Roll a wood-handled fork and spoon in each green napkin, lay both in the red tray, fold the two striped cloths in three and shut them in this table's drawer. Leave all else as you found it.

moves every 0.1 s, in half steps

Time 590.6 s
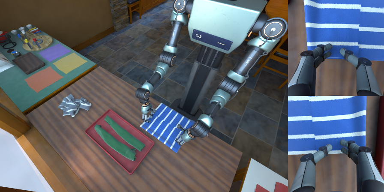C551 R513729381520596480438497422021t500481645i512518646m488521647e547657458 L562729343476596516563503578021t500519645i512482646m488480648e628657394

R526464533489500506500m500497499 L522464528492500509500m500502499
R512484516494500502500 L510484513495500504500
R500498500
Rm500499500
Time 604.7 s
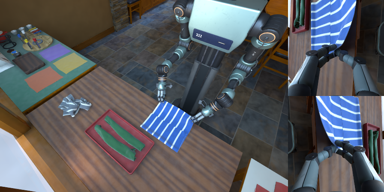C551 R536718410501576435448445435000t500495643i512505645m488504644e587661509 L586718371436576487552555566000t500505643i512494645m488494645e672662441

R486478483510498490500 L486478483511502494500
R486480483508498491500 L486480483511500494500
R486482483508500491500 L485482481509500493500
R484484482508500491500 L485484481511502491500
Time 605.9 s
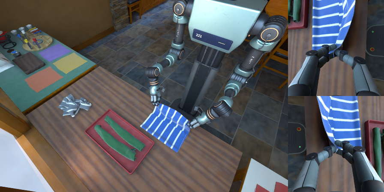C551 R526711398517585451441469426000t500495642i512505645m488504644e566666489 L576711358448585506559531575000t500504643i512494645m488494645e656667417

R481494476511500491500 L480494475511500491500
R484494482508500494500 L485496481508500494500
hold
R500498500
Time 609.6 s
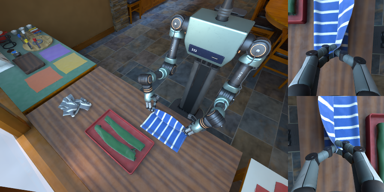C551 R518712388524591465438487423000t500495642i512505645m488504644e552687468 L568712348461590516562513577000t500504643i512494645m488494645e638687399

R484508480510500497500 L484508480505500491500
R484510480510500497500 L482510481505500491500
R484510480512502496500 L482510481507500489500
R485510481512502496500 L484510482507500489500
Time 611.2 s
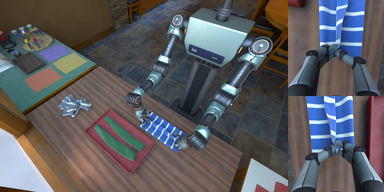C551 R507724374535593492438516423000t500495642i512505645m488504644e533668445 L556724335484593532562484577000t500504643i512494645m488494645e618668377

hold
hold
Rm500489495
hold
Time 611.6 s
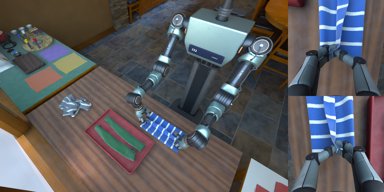C551 R507724374535593491438516423000t500495643i512505645m488504644e533668445 L557724335484593532562484577000t500504643i512494645m488494645e618668377

hold
R502496503t500514492 L502496503
hold
hold
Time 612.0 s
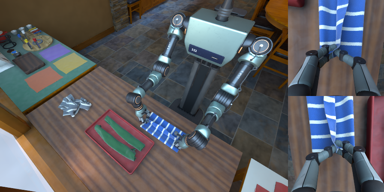C551 R507724374535593491438516423000t500495643i512505645m488504644e533669445 L557724335484593532562484577000t500504643i512494645m488494645e618668377

hold
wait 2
R499500498 L499502498502500499500
R495504497503500500500 L498504494
R491506495 L497506490500500497500
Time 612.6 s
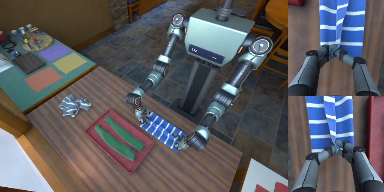C551 R507725374535593492438517423000t500495643i512505645m488504644e532667444 L556725334485593533562483577000t500504643i512494645m488494645e617667376

R491506495503500500500 L498506491500500497500
R493506495 L497506492500500497500
R495506497502500499500 L496506495500500497500
R495506497502500499500 L496506495500500497500
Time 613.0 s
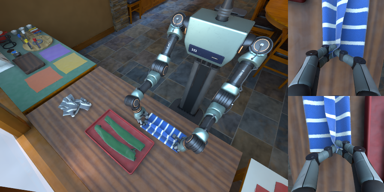C551 R505727372536593494439518423000t500495643i512505645m488504644e530664442 L555727332487593533562481577000t500504643i512494645m488494645e615663373

R496506495503500500500 L496506495502500499500
R496506495 L496506495500500497500
R499506496504498502500 L496504495
R498506497 L498506497500500497500
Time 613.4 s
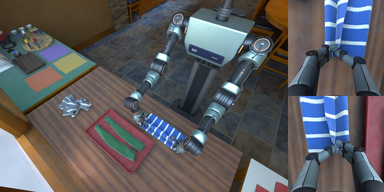C551 R504729371535594496439520423000t500495643i512505645m488504644e528659439 L554729330489593534561480576000t500504643i512494645m488494645e612658371

R498506497504500502500 L499506498499500496500
R497506500 L499506498
R499504498501500502500 L498504501498502497500
R501502502501498502500 L501500502
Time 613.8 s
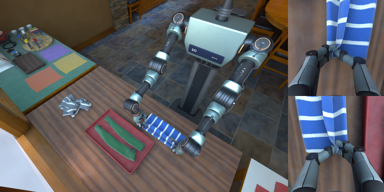C551 R503730370534594498439521424000t500495643i512505645m488504644e526654436 L553731329491594533561479576000t500504643i512494645m488494645e609652368

hold
hold
hold
L504496505
hold
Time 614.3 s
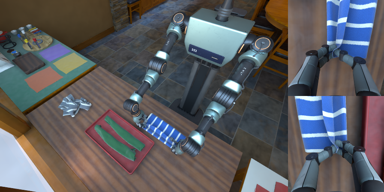C551 R503730370534594499439521423000t500495643i512505645m488504644e526652435 L553731329492594533561479576000t500504643i512494645m488494645e609650367

hold
R502498503498500501500t500509495i500491496m500493497 L502498503498500501500t500491496i500509497m500509496
R501498504497500502500t500499500i500500499m500502500 L504498502497500502500t500502500i500500499m500500499
R501498504495500504500t500492503i500506501m500508502 L505498503495500504500t500509502i500495501m500495501
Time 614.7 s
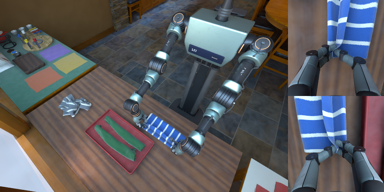C551 R503731370533594498439520423000t500495643i512505645m488504644e526654435 L553731329491594532562480576000t500504643i512493645m488493645e609651368

R499498506495500504500t500490503i500508501m500510502 L505498503495500504500t500511503i500493501m500493501
R500498503495500504500t500488503i500510501m500511502 L503498500495500504500t500511503i500491502m500492502
R498500501495500504500t500494501i500506501m500506501 L500498500495500504500m500494501
R499498498495500504500t500496500i500505500m500504500 L500500500495500504500t500504500m500495500
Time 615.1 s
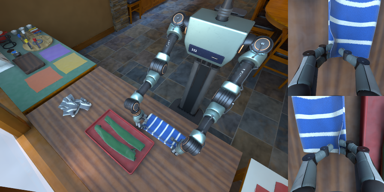C551 R502731369531595494439515423014t500484646i512515646m488515647e528658438 L553731328488595529562484577014t500516646i512485647m488486647e612657370

R499498498495500504500t500497500i500504500m500503500 L499498498495500504500t500503500i500497500m500496500
R499498498495500504500t500497500m500503500 L498496497495500504500t500503500i500497500m500496500
R499498498494500505500 L499498498495500504500
R498496497494500505500 L498496497494500505500
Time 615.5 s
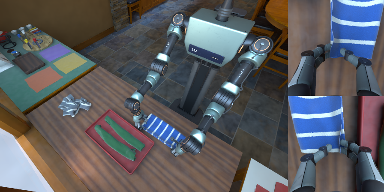C551 R501731368528596491438511422020t500481646i512518646m488518647e529660439 L552731327486596526562488577021t500519646i512482647m488482647e612659371

R498496494494500505500i500501500m500501500 L496496498492500506500
R497494492492500506500 L493494495492500506500
R498496491492500506500 L492496496492500506500
R497496490492500506500 L489494493492500506500
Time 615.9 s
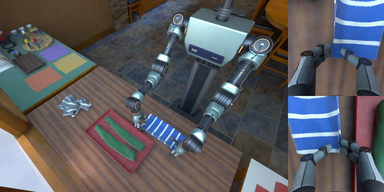C551 R500731367525596487438505422021t500480646i512519646m488519647e530662440 L551731326482596521563495578022t500520646i512481647m488481647e613661373

R496494488492500506500 L489496496493500508500
R496494488492500506500 L491494495493500508500
R494494489492500506500m500503501 L493494495492500506500
R495492491491500507500m500504501 L494494492492500506500
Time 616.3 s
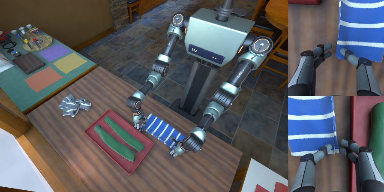C551 R499730364521596481438498422020t500480646i512519646m488516646e531664441 L548730324477596516563502578022t500520646i512481647m488481647e614663375

R494492492492500506500i500499500m500505501 L494492492492500506500m500501500
R495492494492500506500 L495492494492500506500
R495490494492500506500m500504501 L496490495492500506500t500499500i500501500
R498490497492500506500 L498490497492500506500
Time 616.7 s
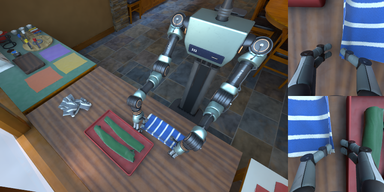C551 R498729362516596476438491422021t500480646i512518646m488518646e533666442 L547729322473596511563509577021t500520646i512481647m488482647e615665376

R499488498492500506500 L499486498492500506500
R498482501494500505500 L500482500492500506500
R501476504494500502500m500500501 L501474502495500507500
R501466504494500502500m500498500 L504468502497500505500
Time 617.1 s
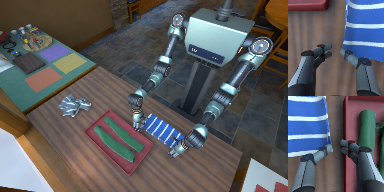C551 R497726361513595471438485423022t500480646i512518646m488521647e535669444 L546726322469595506562515577020t500519646i512482647m488482647e617669379

R499460506492500503500 L506458501497500505500
R499454506494500502500m500498499 L506452501497500505500
R498450507494500502500 L506452501497500505500
R498464504 L504466499
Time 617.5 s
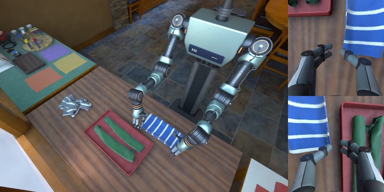C551 R496717362511594467439480424021t500480646i512518646m488518647e536671446 L547717322465594504561520576020t500519646i512482647m488482647e619671380

hold
hold
hold
R488488537501502507500t500498500i500502500m500503500 L524484511494500502500t500502500i500498500m500499500
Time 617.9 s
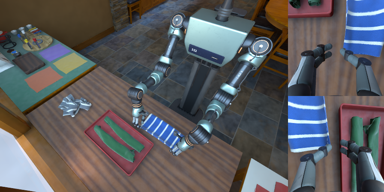C551 R496715362511594466439480424021t500480646i512518646m488518647e536671446 L547716321465594504561520576020t500519646i512482647m488482647e619671380

R473478572503502513500t500496500i500504500m500504500 L549470520490500503500t500503500i500496500m500497500
R468472592504504515500i500505500m500505500 L562464527490498503500
R466470593503504513500t500497500 L562462527490498503500t500503500m500497500
R466474590503504513500t500496500i500504500m500504500 L560466524490498503500t500503500i500498500m500497500
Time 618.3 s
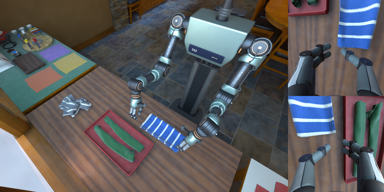C551 R490710378501595468439475425029t500477646i512522646m488522647e536678457 L558709326463593496560527575026t500522646i512479647m488479647e627679387

R464476590504504515500i500503500m500503500 L559468523490500503500t500503500i500497500m500497500
R465474588504504515500t500495500i500505500m500505500 L560466524490500503500t500503500i500497500m500497500
R467474587504502515500 L560466524490500503500t500503500i500497500m500497500
R465472591504504515500t500495500i500505500m500505500 L563464525490498503500t500503500i500497500m500497500
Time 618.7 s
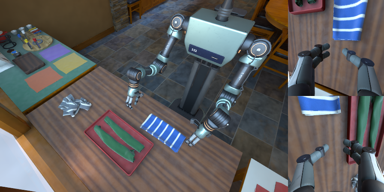C551 R482705396490595470440470426038t500472646i512527647m488527647e532683472 L570702330461591489559534573033t500526646i512476647m488476647e638685392

R466474590506504513500 L561466523491498505500t500503500i500497500m500497500
R464474590504504515500t500495500i500505500m500505500 L561466523491498505500i500497500m500497500
R468476582503504513500 L556470522491500502500
R481484553 L535480516
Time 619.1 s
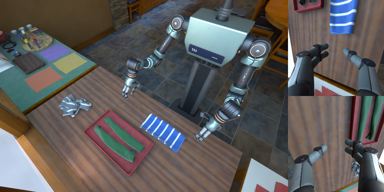C551 R475700415480594473441466427048t500467646i512532647m488532647e524682490 L583696334458589482557541571039t500528646i512473647m488473647e651687394

R495492519501500502500 L513490507498500501500
hold
L500500497
hold
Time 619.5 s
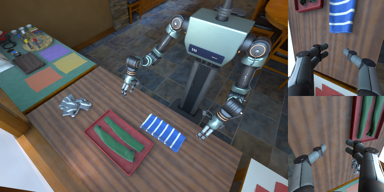C551 R474700417479594473441466426050t500466646i512533647m488533647e523681493 L584695335458589481557542571039t500528646i512472647m488472647e654687394

hold
R501498504
R501498504
hold
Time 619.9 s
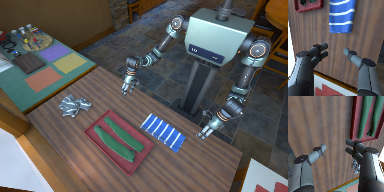C551 R474699417479594473441466426050t500466646i512533647m488533647e523681493 L584694335458589481557542571039t500528646i512472647m488472647e654687394

hold
hold
B502495500
B506487500
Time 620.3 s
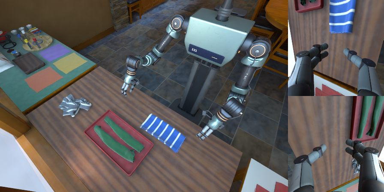C551 R473699417479594473441466426050t500466646i512533647m488533647e522681493 L583695335458589481557542571039t500528646i512472647m488472647e653687394

B510476500
B514466500
B518457500
B522449500
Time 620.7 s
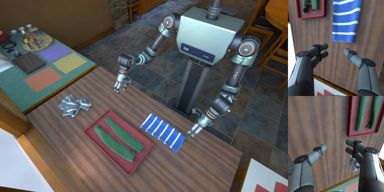C551 R460699421479594473441466426050t500466646i512533647m488533647e509681497 L571695339458589481557542571039t500528646i512472647m488472647e640687398

B524444499
B526440499
B527436499
B528434500
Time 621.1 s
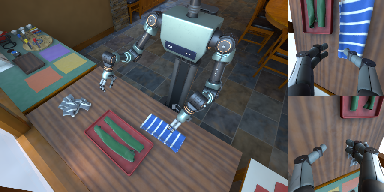C551 R434699428479594473441466427050t500466646i512533647m488533647e483681504 L544695346458589482557542571039t500528646i512472647m488472647e614687404

B527435500
B527437500
B526440500
B524443500
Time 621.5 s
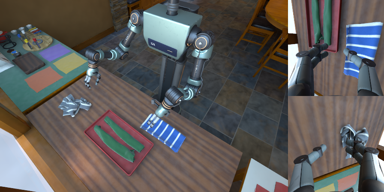C551 R403699437479594473441466427050t500466646i512533647m488533647e455681512 L513694355458589481557542571039t500528646i512472647m488472647e586687412

B521451499
B518458499
B515466500
B510475500
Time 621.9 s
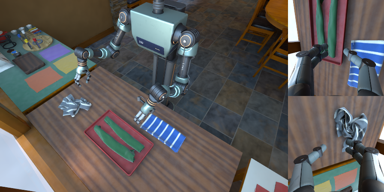C551 R385700442479594473441466427050t500466646i512533647m488533647e436681517 L495695359458589481557542571039t500528646i512472647m488472647e567687417

B506485500
hold
hold
hold
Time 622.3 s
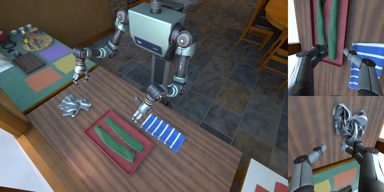C551 R383699442479594473441466427050t500466646i512533647m488533647e433681518 L493694360458589481557542571039t500528646i512472647m488472647e563687418

hold
hold
R492530486498500501500t500502500i500498500m500498500
R488556472497500502500t500504499
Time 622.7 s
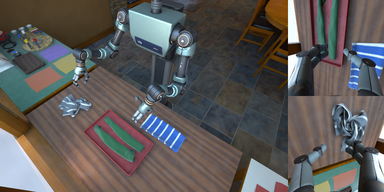C551 R382703440479594473441466427048t500467646i512532647m488532647e434681517 L493694360458589481557542571039t500528646i512472647m488472647e563687418

R488568466495500504500t500511498i500492499m500492499
R488564469t500505500i500495500m500495500
R491558476495500504500t500504500i500495500m500495500
R492550483495500504500t500503501i500496501m500496501
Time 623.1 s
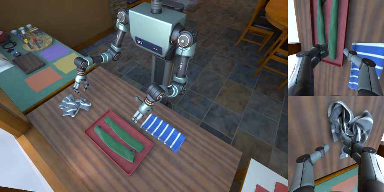C551 R380716434477593470442462428036t500474645i512526646m488526647e439684513 L493695360458589482557542571039t500528646i512472647m488472647e563687418

R494546489497500505500t500504500i500496500m500495500
R495544491t500504500i500495500m500495500
R498540494497500502500t500504499i500496499m500496499
R498534494497500502500t500510497i500492498m500492498
